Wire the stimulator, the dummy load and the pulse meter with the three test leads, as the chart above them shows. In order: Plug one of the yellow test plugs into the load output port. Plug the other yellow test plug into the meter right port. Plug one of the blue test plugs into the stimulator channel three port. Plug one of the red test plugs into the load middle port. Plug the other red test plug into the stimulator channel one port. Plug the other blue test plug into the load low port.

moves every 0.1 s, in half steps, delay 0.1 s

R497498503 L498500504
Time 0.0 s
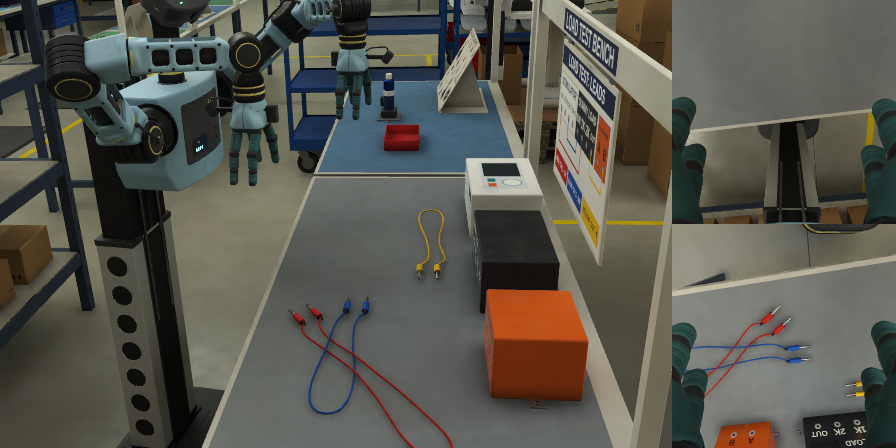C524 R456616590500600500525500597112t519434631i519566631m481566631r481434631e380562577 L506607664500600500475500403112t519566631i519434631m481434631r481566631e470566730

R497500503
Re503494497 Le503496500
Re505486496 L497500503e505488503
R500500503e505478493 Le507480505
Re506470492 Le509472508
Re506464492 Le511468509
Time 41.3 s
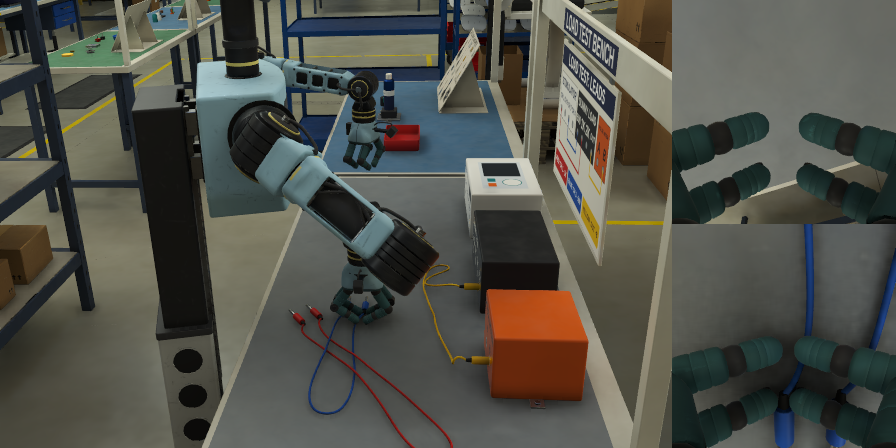C524 R506696574498600491401500513005t519492610i519514610m481511609r481489609e519626505 L512659703500600500450500413016t519516609i519484609m481484609r481516609e439593718

Rt500505500m500502501
Rt500500499i500498499m500499500r500501500
Rt500501497i500494497m500495498r500505498
Rt500503496i500491495m500491496r500508496
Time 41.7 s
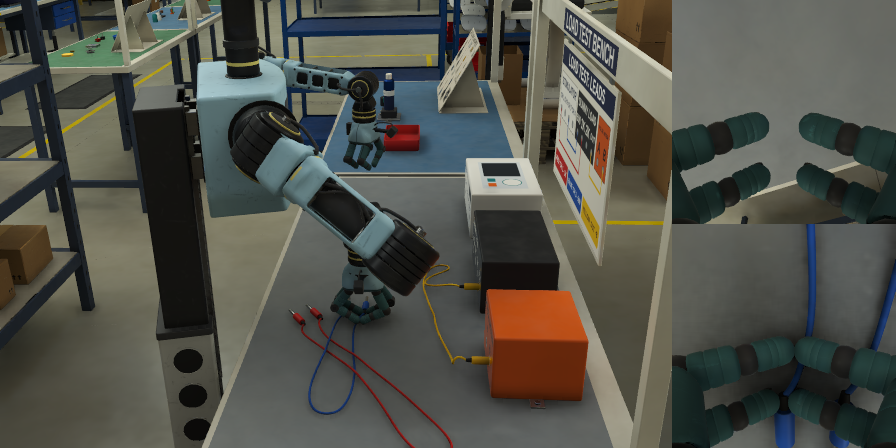C524 R506696574499600491401500513000t519497609i519513608m481510608r481489608e519626505 L512659703500600500450500413016t519516609i519484609m481484609r481516609e439593718

Rt500505496i500491494m500490494r500510494
Ri500493495
Ri500493496r500509495
hold
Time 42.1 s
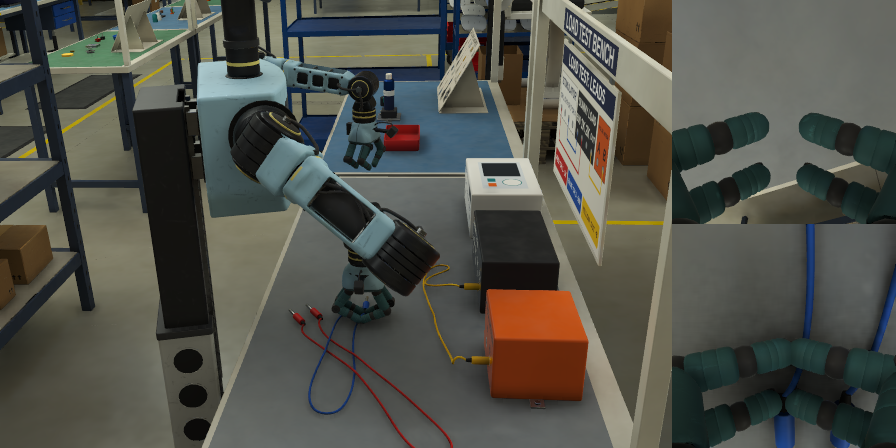C524 R506696574499600491401500513000t519498607i519509607m481508607r481491607e519626505 L513659703500600500450500413016t519516609i519484609m481484609r481516609e438593718

R497492497
R499480498
R502456506503500500500
R506438516506500498500
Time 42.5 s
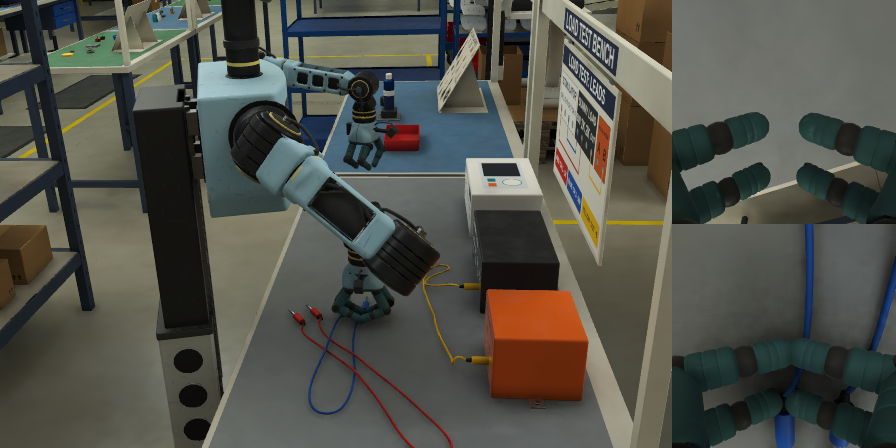C524 R506695574498600490401500513000t519498607i519509607m481508608r481491608e519626505 L513660703500600500450500413016t519516609i519484609m481484609r481516609e438593718

R508430522507500499500m500491494
R509434523507500499500
R506452516
R502472509504500499500
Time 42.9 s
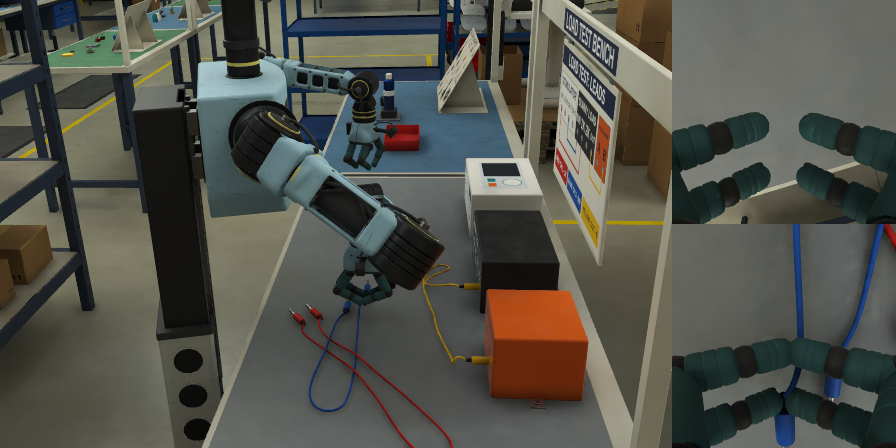C524 R507686577499600494401500514000t519498607i519509607m481508608r481491608e521624506 L513659703500600500450500413016t519516609i519484609m481484609r481516609e438593718

hold
hold
hold
hold
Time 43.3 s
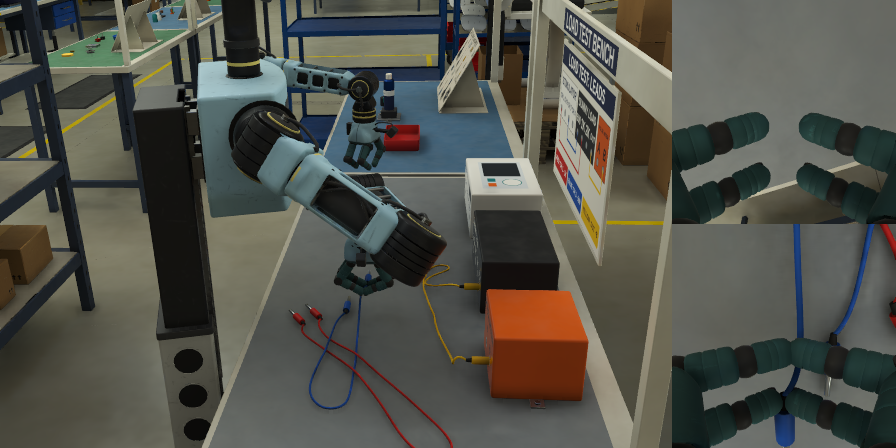C524 R508682578499600495401500514000t519498607i519509607m481508608r481491608e522623506 L513659703500600500450500413016t519516609i519484609m481484609r481516609e438593718

R499500498
B500501500
B500503499
B500505498
B500506498
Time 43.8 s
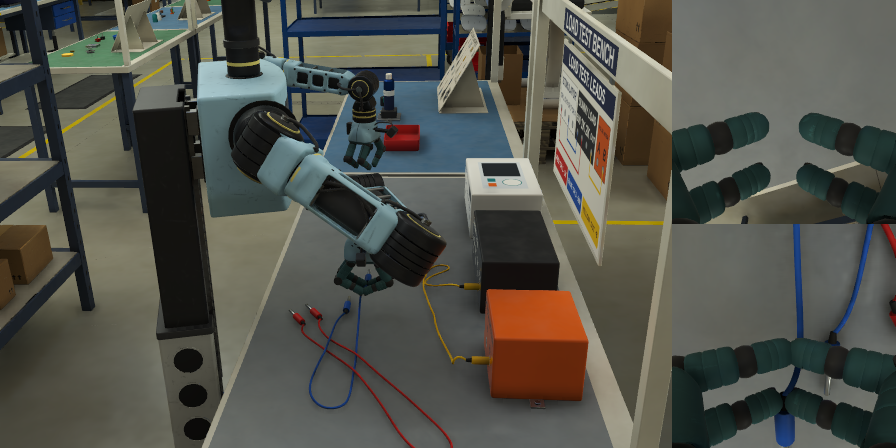C524 R508682579499600495401500514000t519498607i519509607m481508608r481491608e521623506 L513659703500600500450500414016t519516609i519484609m481484609r481516609e438593718

B500507497
B500509497
B500510497
B501510497
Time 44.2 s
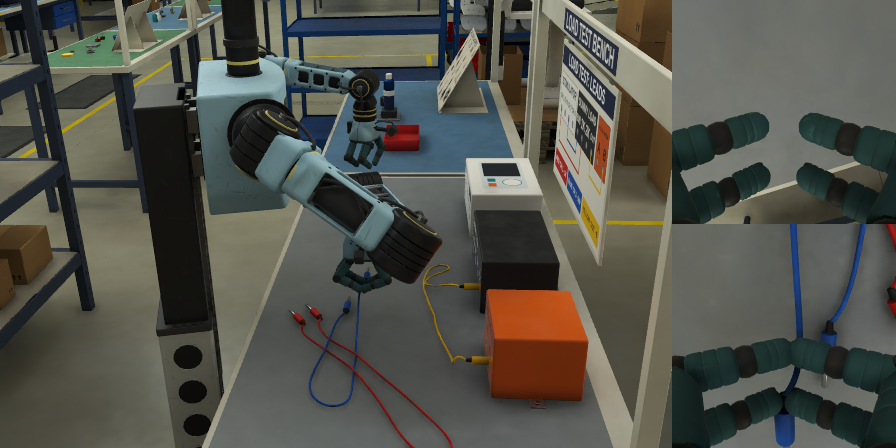C524 R507682582499600495401500515000t519498607i519509607m481508608r481491608e520623509 L513659706500600500449500414016t519516609i519484609m481484609r481516609e439593721

B501510496
B500511496
B500511496
B500510496
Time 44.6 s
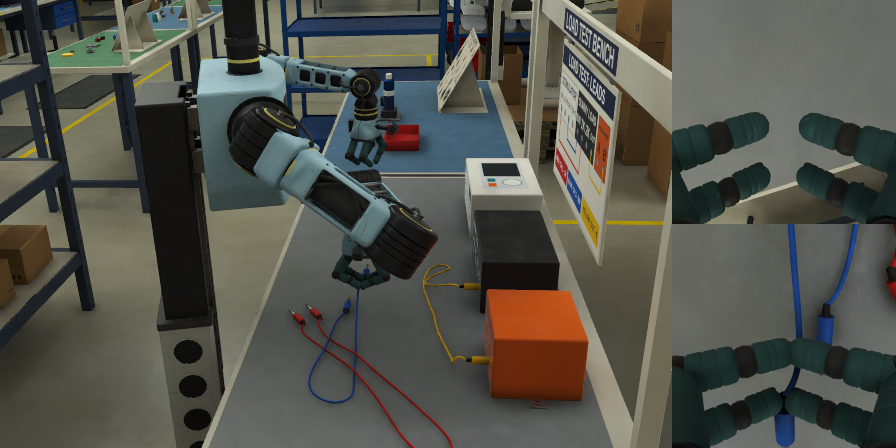C524 R507682585499600495401500516000t519498607i519509607m481508608r481491608e519623512 L514660710500600500448500414016t519516609i519484609m481484609r481516609e440593726

B500510496
B500509497
B500508497
B500507498
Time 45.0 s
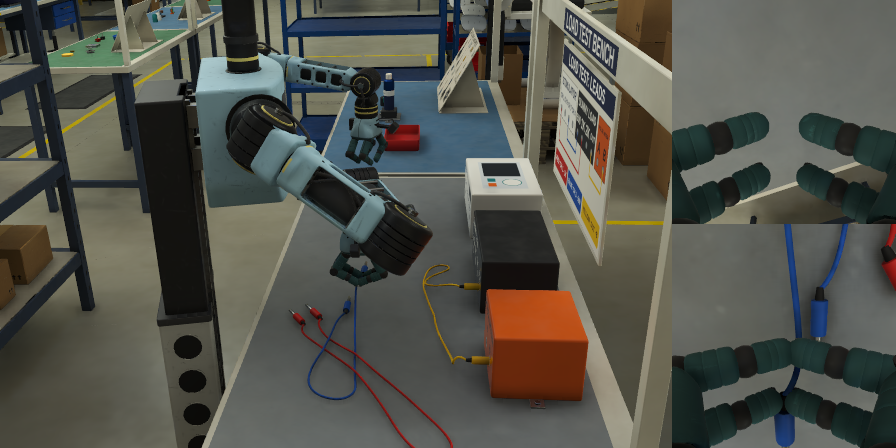C524 R506682589499600495401500517000t519498607i519509607m481508608r481491608e517623515 L514659713500600500447500415016t519516609i519484609m481484609r481516609e441593730

B500506498
B501504498
B500503499
hold
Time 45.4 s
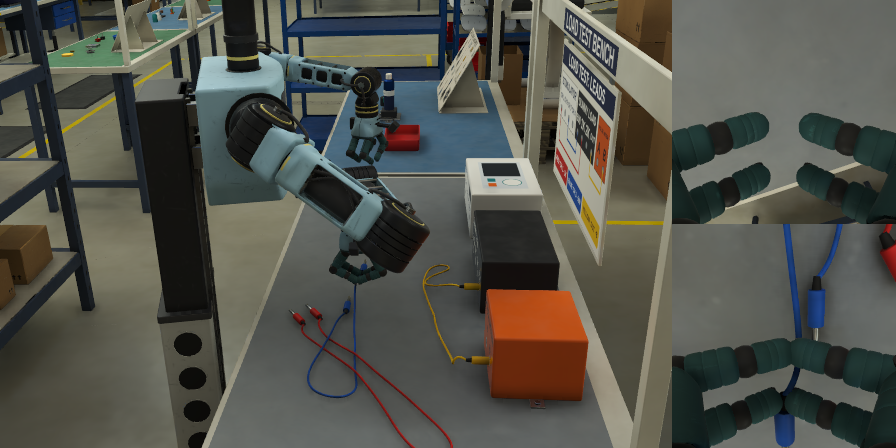C524 R506682591499600495401500517000t519498607i519509607m481508608r481491608e517623518 L515660715500600500447500415016t519516609i519484609m481484609r481516609e441593732

B500501500
B501502499
B500504498
B500505498
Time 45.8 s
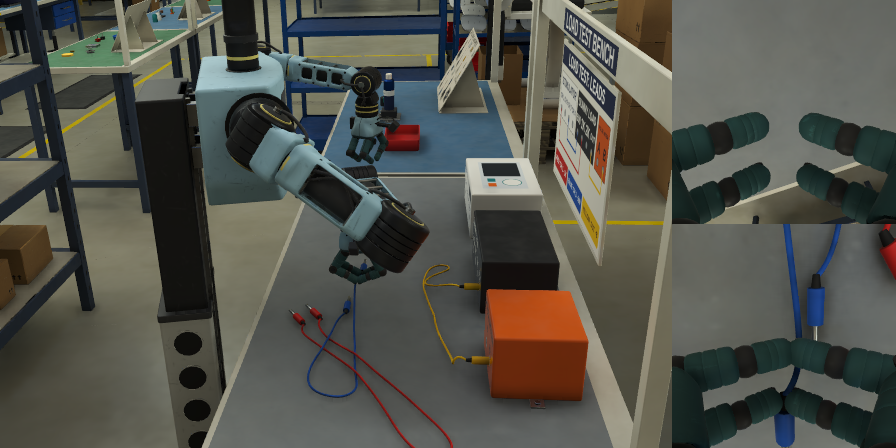C524 R506682591499600495402500517000t519498607i519509607m481508608r481491608e517623518 L515659715500600500447500415016t519516609i519484609m481484609r481516609e441593733

B500506498
B500508497
B500509497
B500509497
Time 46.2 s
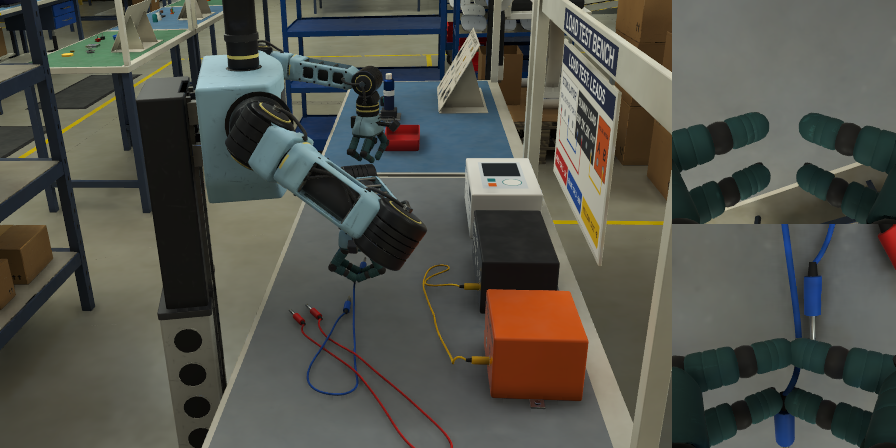C524 R505682593499600495402500518000t519498607i519509607m481508608r481491608e516623520 L515659718500600500446500416016t519516609i519484609m481484609r481516609e442593735

B500510497
B500511496
B501511496
B501510496
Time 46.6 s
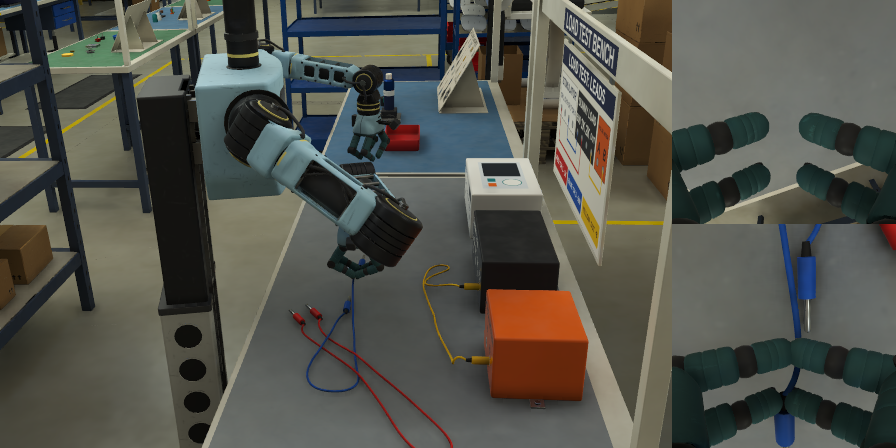C524 R505682597499600495402500519000t519498607i519509607m481508608r481491608e514623523 L516659721500600500445500416016t519516609i519484609m481484609r481516609e443593740

B500510496
B500510496
B500509497
B500508498
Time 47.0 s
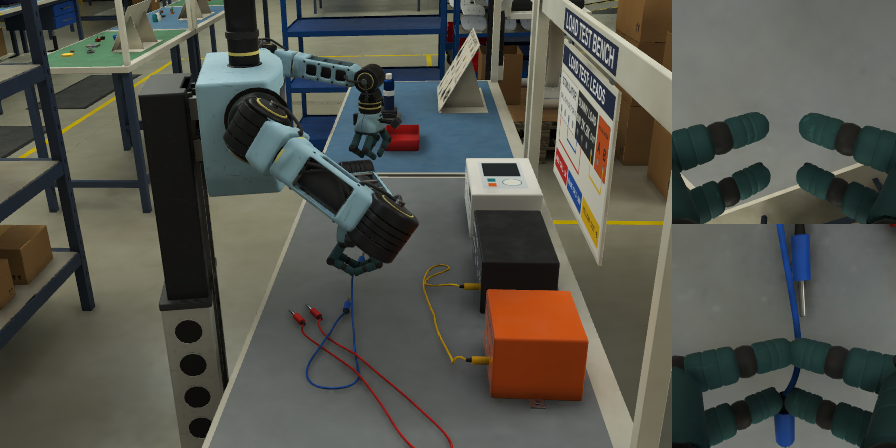C524 R504682601499600495402500520000t519498607i519509607m481508608r481491608e513623527 L517659724500600500444500417016t519516609i519484609m481484609r481516609e444593744

B500506498
B500505498
B500504498
hold
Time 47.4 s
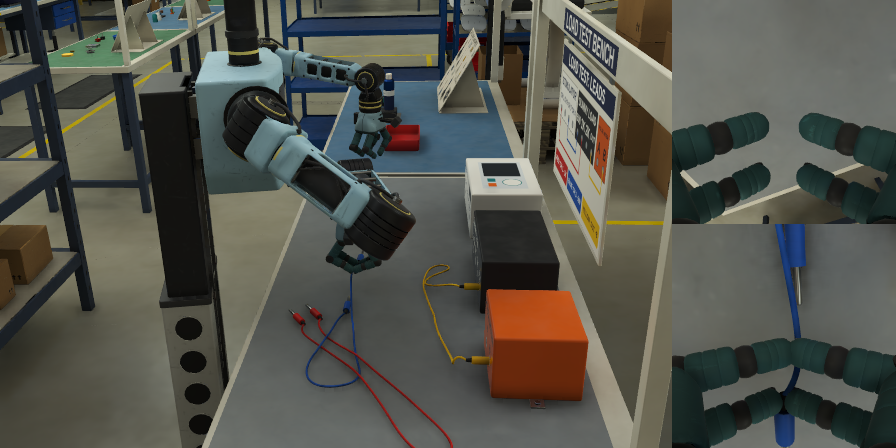C524 R504682603499600495402500521000t519498607i519509607m481508608r481491608e512623529 L518659727500600500444500417016t519516609i519484609m481484609r481516609e445593747

hold
B500501500
B500503499
B500504498
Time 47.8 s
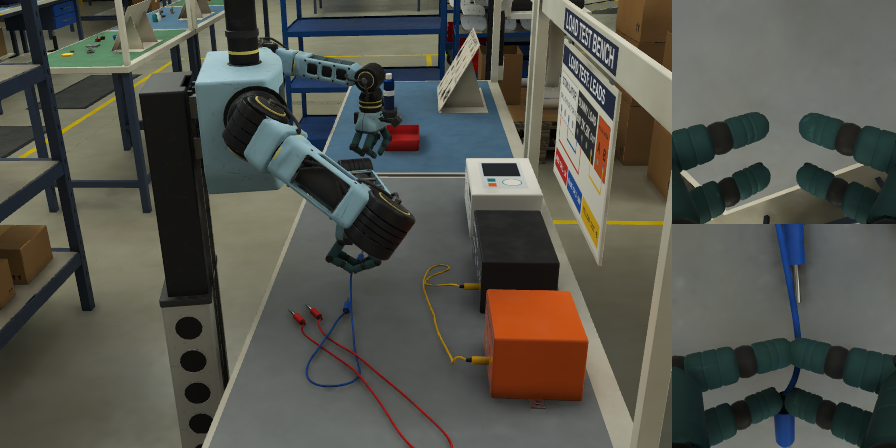C524 R504682603499600495402500521000t519498607i519509607m481508608r481491608e512623530 L518659727500600500444500417016t519516609i519484609m481484609r481516609e445593747

B500506498
B500507498
B501508497
B501509497
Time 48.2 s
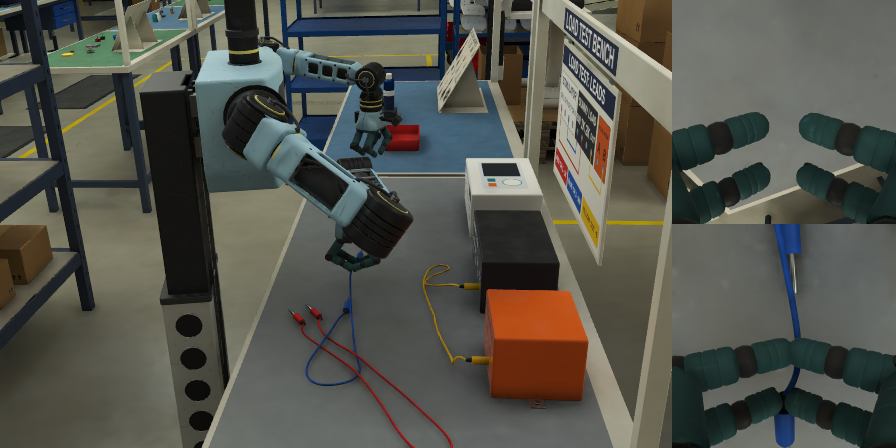C524 R503682605499600495402500522000t519498607i519509607m481508608r481491608e511623532 L518659729500600500443500418016t519516609i519484609m481484609r481516609e445593749

B500510497
B500510496
B500511496
B500511496
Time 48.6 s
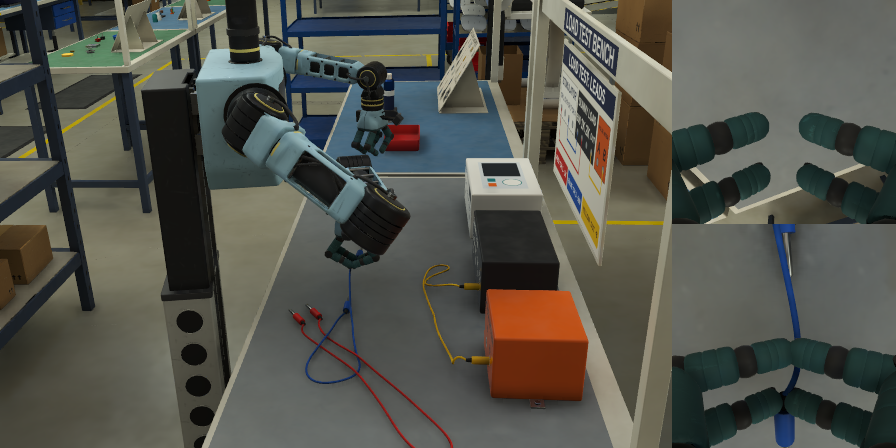C524 R503682609499600495403500523000t519498607i519509607m481508608r481491608e510623536 L519659733500600500442500418016t519516609i519484609m481484609r481516609e447593754

B500511496
B500510496
B500509497
B501508497
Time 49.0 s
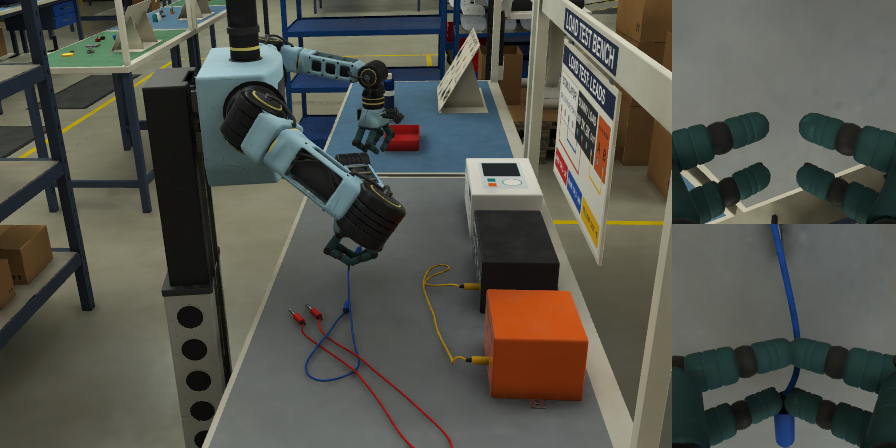C524 R503682613499600495403500524000t519498607i519509607m481508608r481491608e509623538 L520660736500600500441500419016t519516609i519484609m481484609r481516609e448593758

B501507497
B500506498
B500505499
B500504499
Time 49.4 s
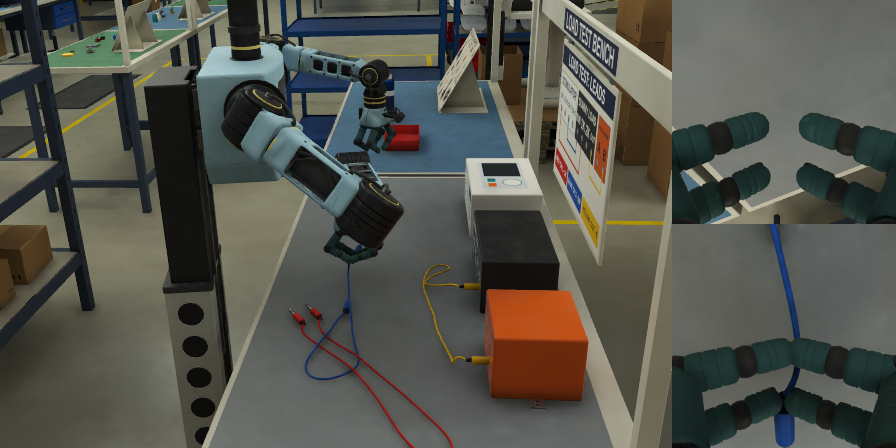C524 R503682615499600495403500524000t519498607i519509607m481508608r481491608e508623541 L521660738500600500441500419016t519516609i519484609m481484609r481516609e449593761

hold
hold
B500501499
B500503499
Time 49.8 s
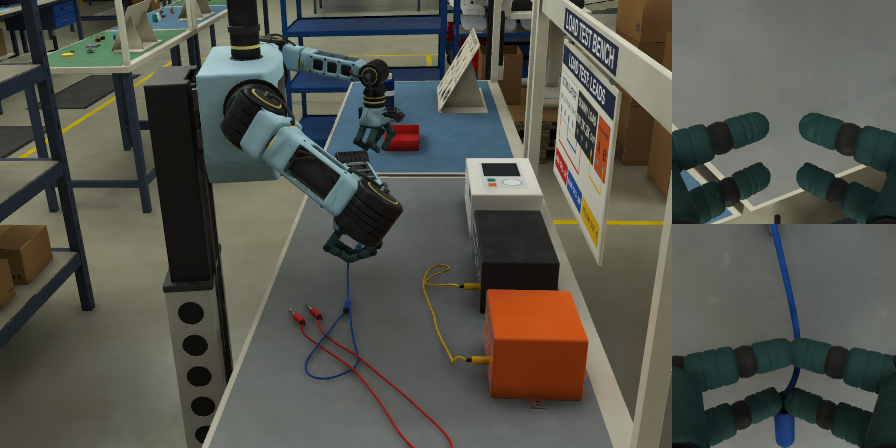C524 R502682615499600495403500525000t519498607i519509607m481508608r481491608e508623542 L521659739500600500441500420016t519516609i519484609m481484609r481516609e449593762

B500505498
B500506498
B500507497
B500509497
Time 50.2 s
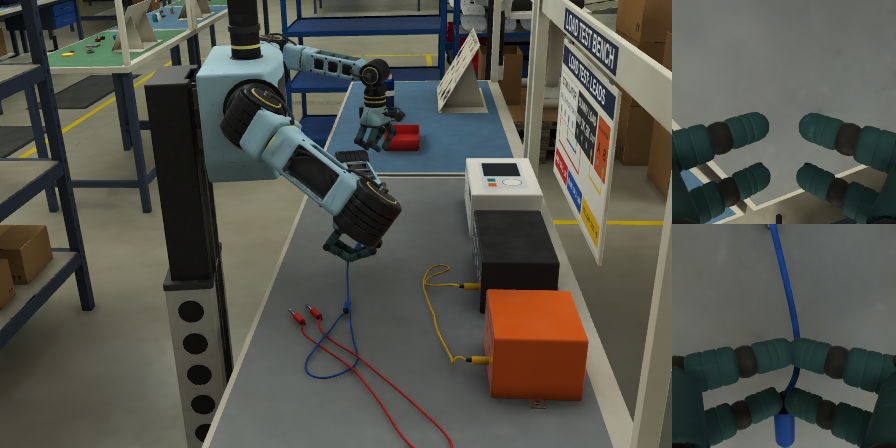C524 R502682617499600495403500525000t519498607i519509607m481508608r481491608e507623543 L521659740500600500440500420016t519516609i519484609m481484609r481516609e449593763

B500510497
B500510497
B501510496
B501511496
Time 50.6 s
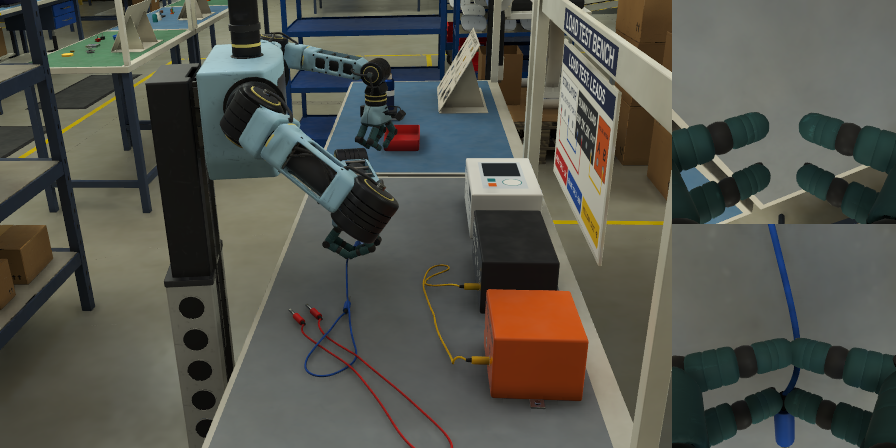C524 R502682621499600495403500526000t519498607i519509607m481508608r481491608e506623546 L522660744500600500439500420016t519516609i519484609m481484609r481516609e450593767

B500511496
B500510496
B500509497
B500509497
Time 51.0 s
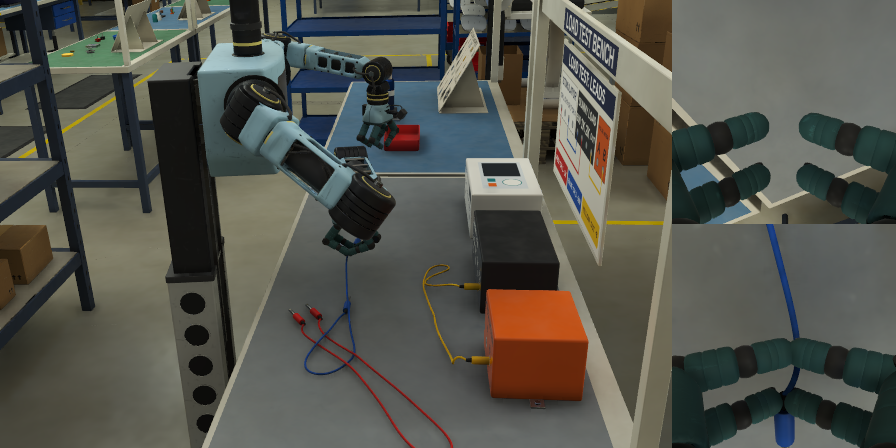C524 R502682625499600495404500527000t519498607i519509607m481508608r481491608e505623551 L524660747500600500438500421016t519516609i519484609m481484609r481516609e452593772

B500508497
B500507497
B500506498
B500505499
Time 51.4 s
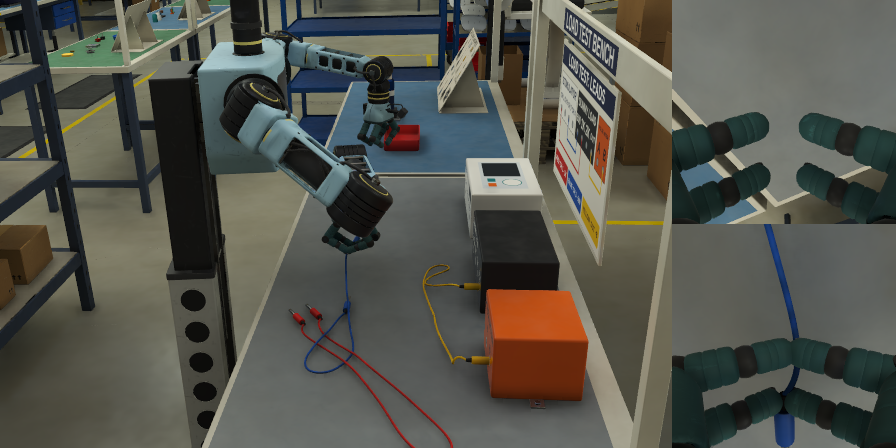C524 R502682627499600495404500528000t519498607i519509607m481508608r481491608e504623553 L524660750500600500438500422016t519516609i519484609m481484609r481516609e453593775

hold
hold
B500501499
B500502499
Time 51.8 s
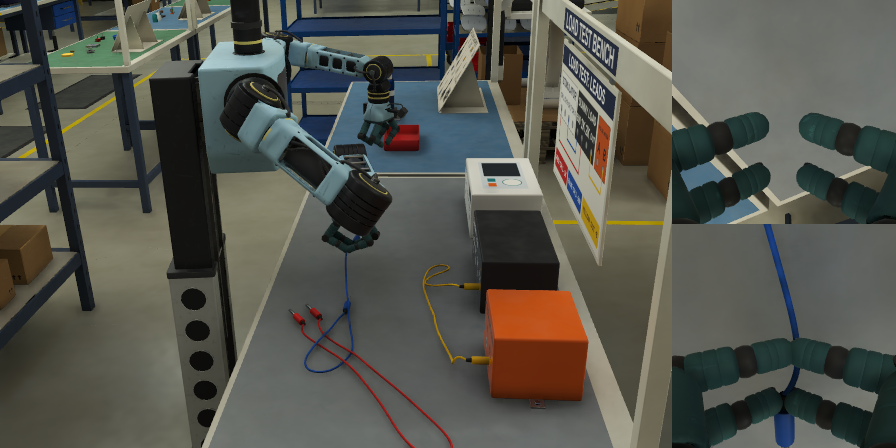C524 R502682628499600495404500528000t519498607i519509607m481508608r481491608e504623554 L524660750500600500438500422016t519516609i519484609m481484609r481516609e453593776

B500504498
B501505498
B501507498
B500508497
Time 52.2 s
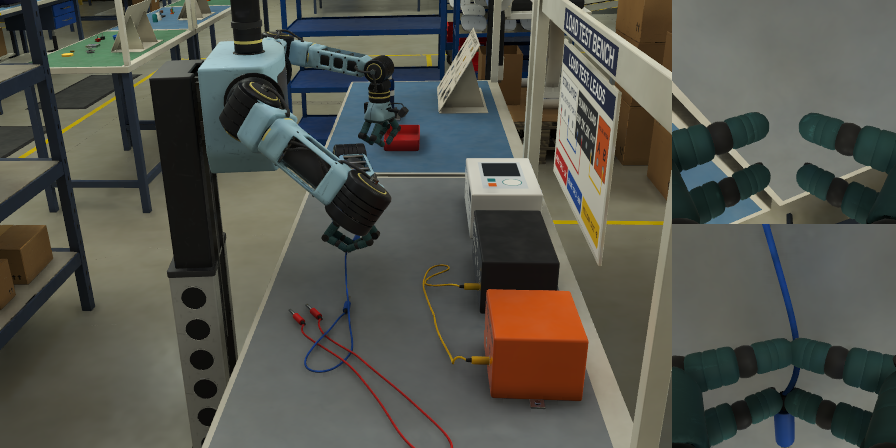C524 R502682629499600495404500528000t519498607i519509607m481508608r481491608e504623555 L525659751500600500437500422016t519516609i519484609m481484609r481516609e454593777

B500509497
B500510496
B500510496
B500510496
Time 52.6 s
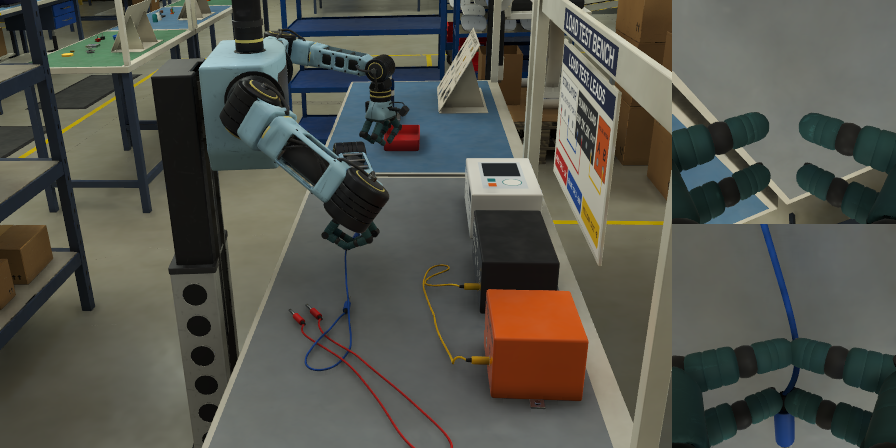C524 R501682633499600495404500530000t519498607i519509607m481508608r481491608e503623559 L526659755500600500436500423016t519516609i519484609m481484609r481516609e455593782

B500511497
B500511496
B500510496
B501509497
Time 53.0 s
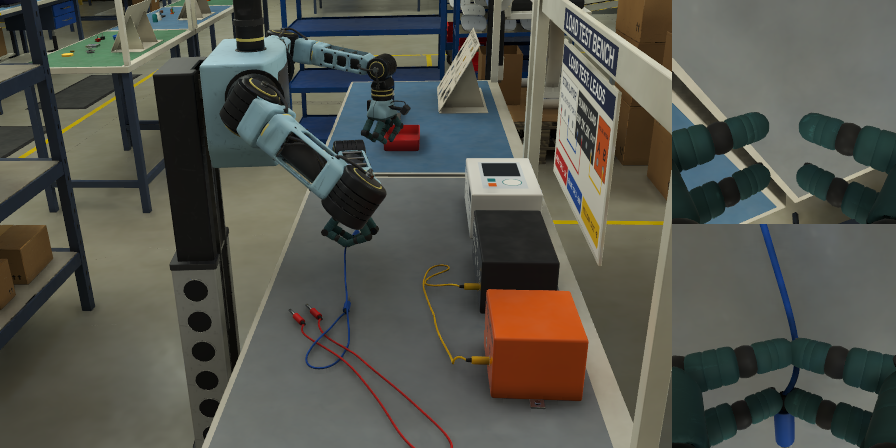C524 R501682636499600495405500531000t519498607i519509607m481508608r481491608e502623562 L527660758500600500436500423016t519516609i519484609m481484609r481516609e456593785

B501509497
B500508497
B500506498
B500505499
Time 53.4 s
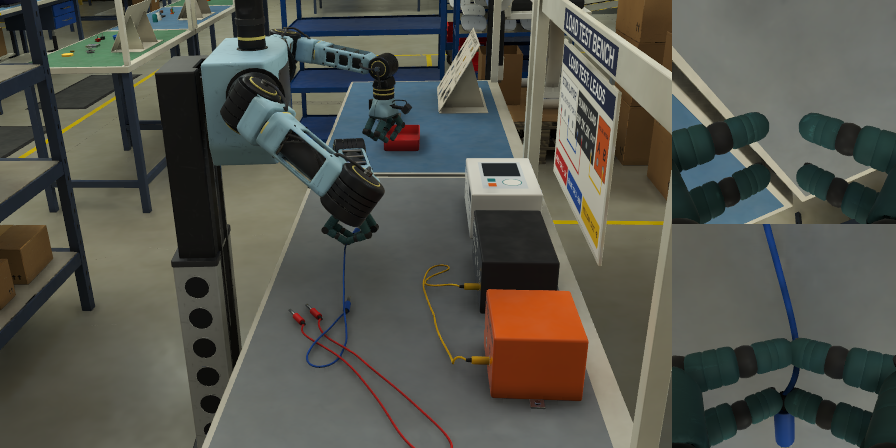C524 R501682639498600495405500531000t519498607i519509607m481508608r481491608e501623565 L528660761500600500435500424016t519516609i519484609m481484609r481516609e458593788

hold
B500502499
hold
B500502499
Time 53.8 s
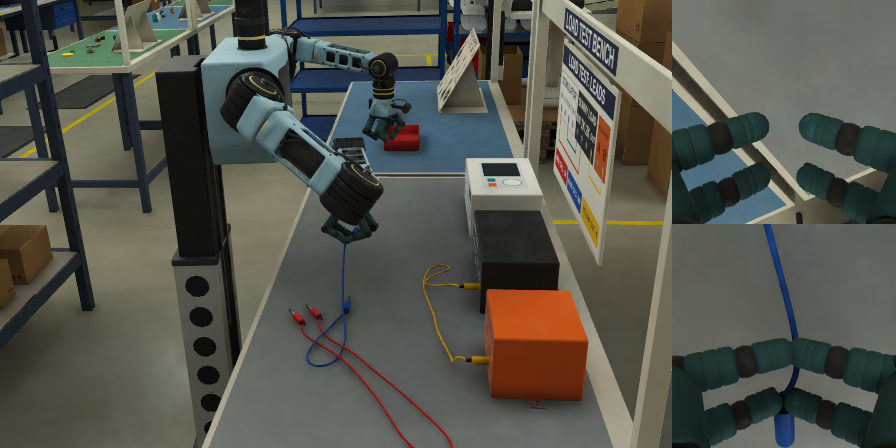C524 R501682640499600496405500532000t519498607i519509607m481508608r481491608e501623566 L528659762500600500435500424016t519516609i519484609m481484609r481516609e458593790

B500503499
B500504498
B500506498
B500508497
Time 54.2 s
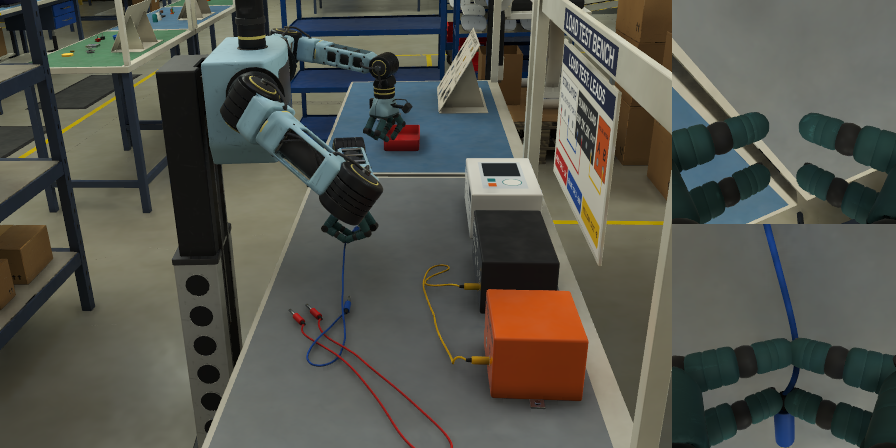C524 R501682641499600496405500532000t519498607i519509607m481508608r481491608e501623567 L529659763500600500435500424016t519516609i519484609m481484609r481516609e459593791

B500509497
B500509497
B500510497
B501510496
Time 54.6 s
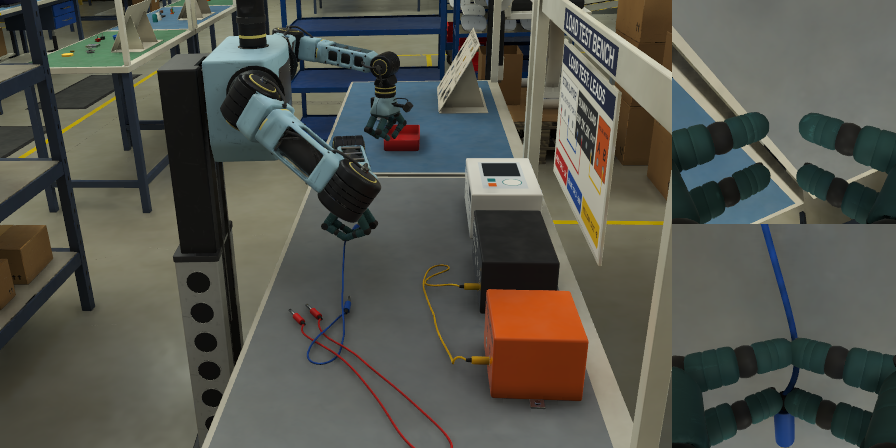C524 R501682644499600496405500533000t519498607i519509607m481508608r481491608e500623570 L530660766500600500434500425016t519516609i519484609m481484609r481516609e460593794

B501511496
B500511496
B500510496
B500509496
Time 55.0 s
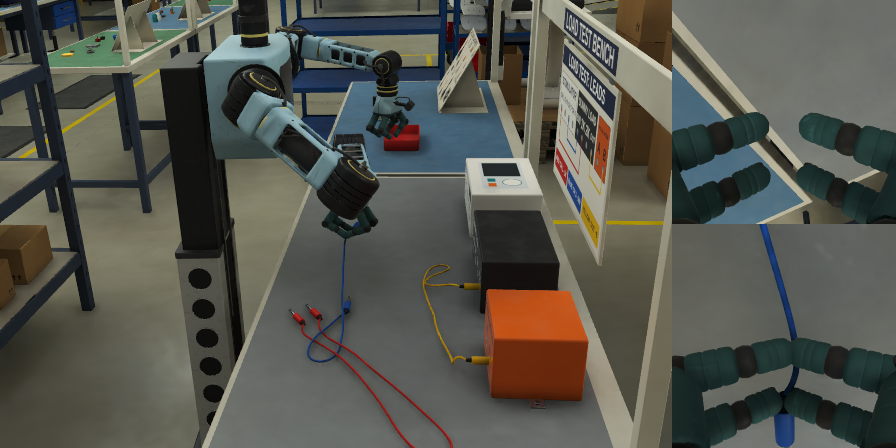C524 R501682649498600495406500534000t519498607i519509607m481508608r481491608e499623575 L532660769500600500433500426016t519516609i519484609m481484609r481516609e462593799

B500509497
B500509497
B500507498
B500505498
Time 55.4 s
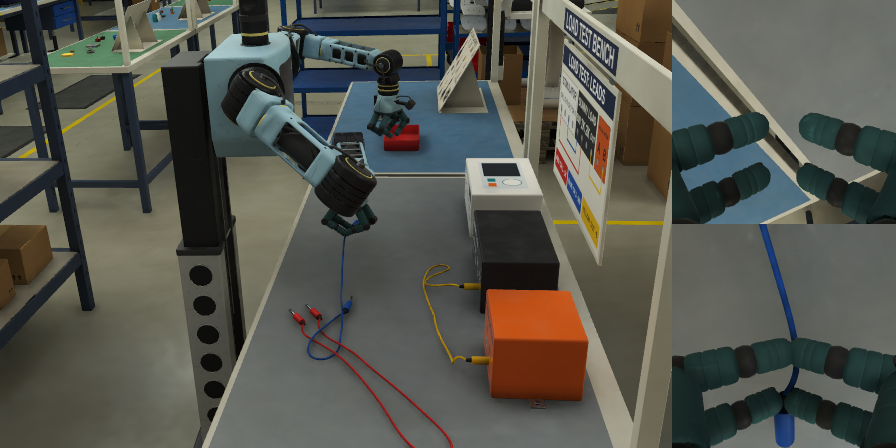C524 R501682651498600496406500535000t519498607i519509607m481508608r481491608e499623577 L533659772500600500432500426016t519516609i519484609m481484609r481516609e463593802

B500504499
B500503499
hold
B500501499
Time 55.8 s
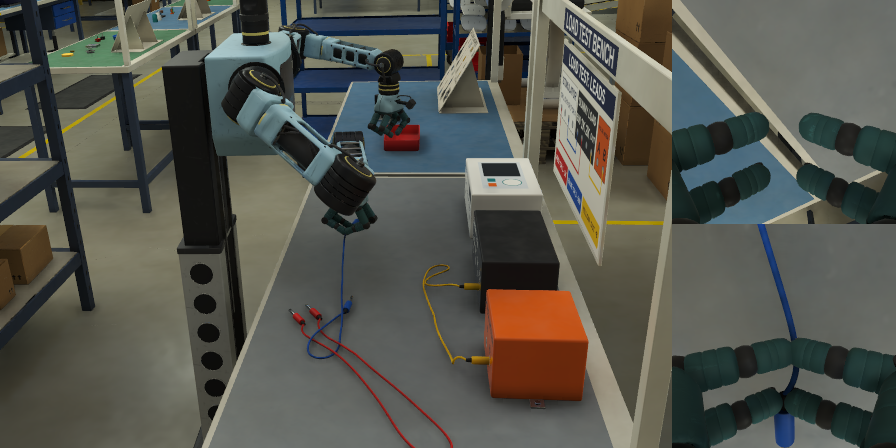C524 R501682653498600496406500535000t519498607i519509607m481508608r481491608e498623579 L533659773500600500432500427016t519516609i519484609m481484609r481516609e464593804

B500502499
B500504499
B501505498
B501507498
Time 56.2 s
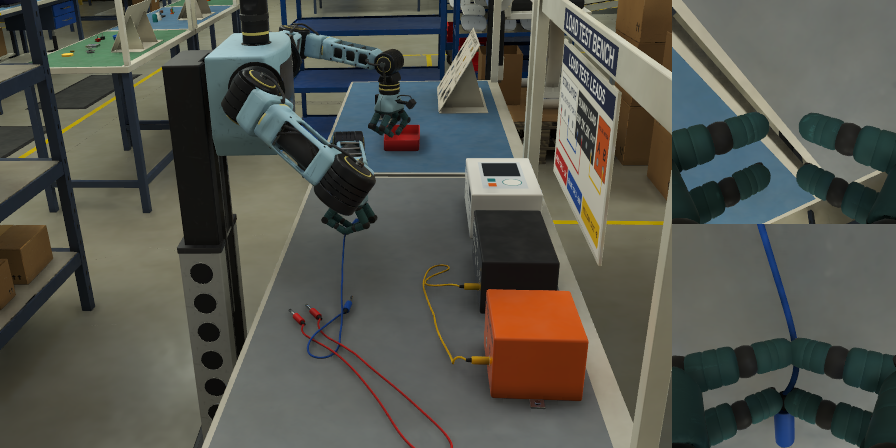C524 R501682654498600496406500535000t519498607i519509607m481508608r481491608e498623580 L533659774500600500432500427016t519516609i519484609m481484609r481516609e465593805

B500508497
B500509497
B500510496
B500510496
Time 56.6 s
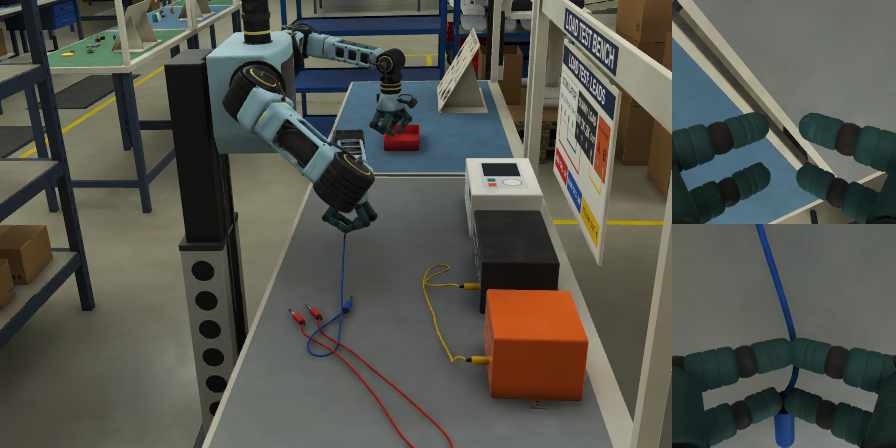C524 R501682656498600496407500536000t519498607i519509607m481508608r481491608e498623582 L534659776500600500431500427016t519516609i519484609m481484609r481516609e466593807

B500511496
B500511497
B500511496
B500510496
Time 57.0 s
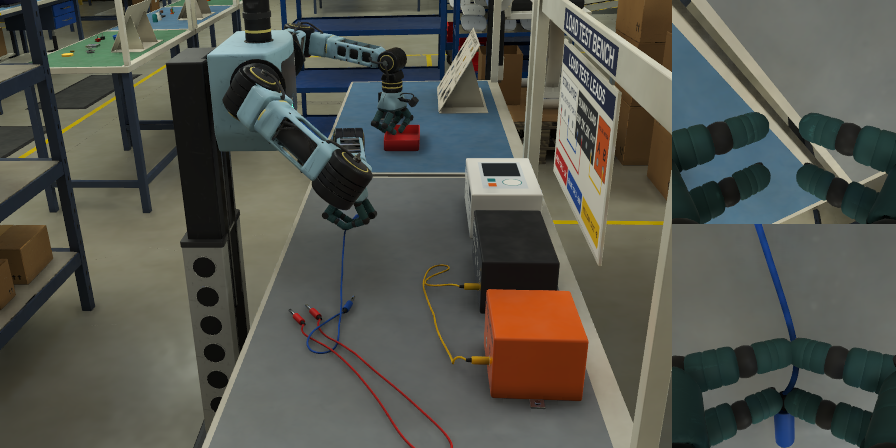C524 R501682661498600496407500537000t519498607i519509607m481508608r481491608e497623587 L536660780500600500430500428016t519516609i519484609m481484609r481516609e468593813

B501509497
B501508497
B500507497
B500506498
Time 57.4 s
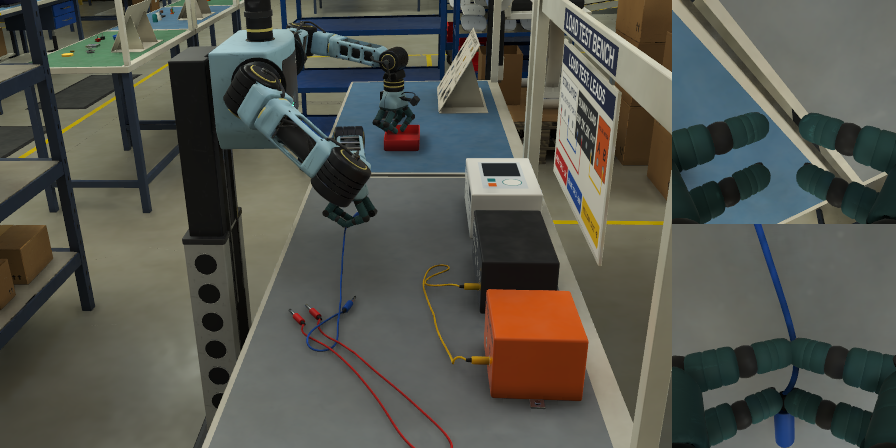C524 R502682663498600496408500538000t519498607i519509607m481508608r481491608e496623590 L538660783500600500430500429016t519516609i519484609m481484609r481516609e470593816

B500505499
hold
hold
B500501499
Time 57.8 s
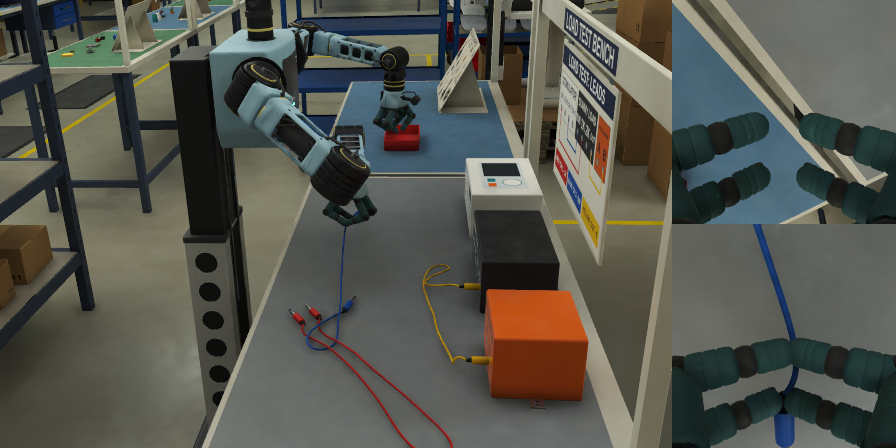C524 R502682665498600496408500538000t519498607i519509607m481508608r481491608e496623591 L538660784500600500430500429016t519516609i519484609m481484609r481516609e470593817

B500504498
B500506498
B500508498
B500509497
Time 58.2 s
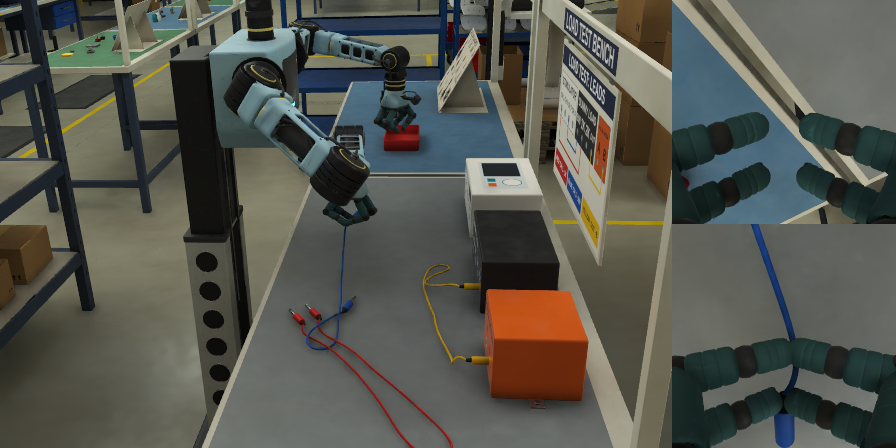C524 R502682666498600496408500539000t519498607i519509607m481508608r481491609e496623593 L538659785500600500429500429016t519516609i519484609m481484609r481516609e471593819

B500510496
B501509496
B501507497
B500505498
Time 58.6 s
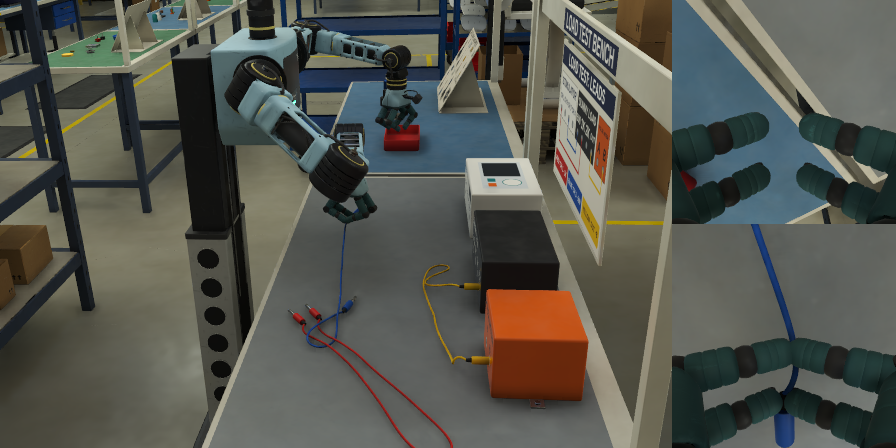C524 R502682669498600496408500540000t519498607i519509607m481508608r481491609e496623595 L540660788500600500428500430016t519516609i519484609m481484609r481516609e472593822

hold
hold
hold
hold
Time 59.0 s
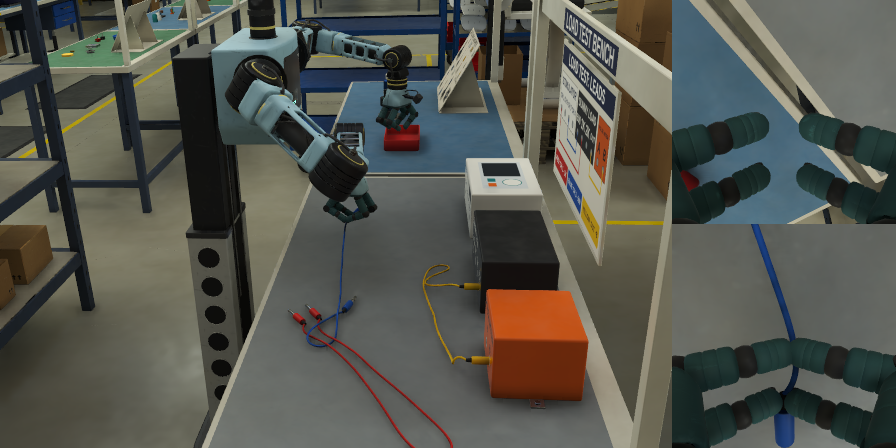C524 R502682670498600496408500540000t519498607i519509607m481508608r481491609e495623596 L540659788500600500428500430016t519516609i519484609m481484609r481516609e473593823

hold
hold
hold
hold
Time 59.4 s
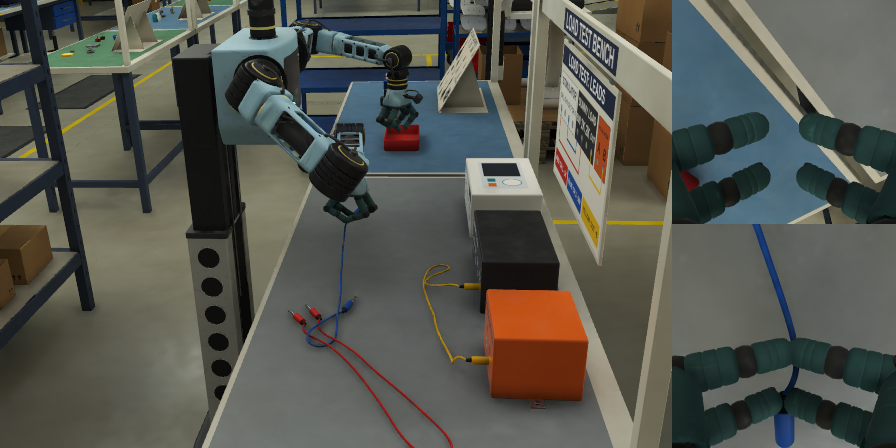C524 R502682670498600496408500540000t519498607i519509607m481508608r481491609e495623596 L540660789500600500428500430016t519516609i519484609m481484609r481516609e473593823

R512498505500512500500
R532496512500528500500
R563492528500552500500
R589488540502572499500
R608486550502588499500
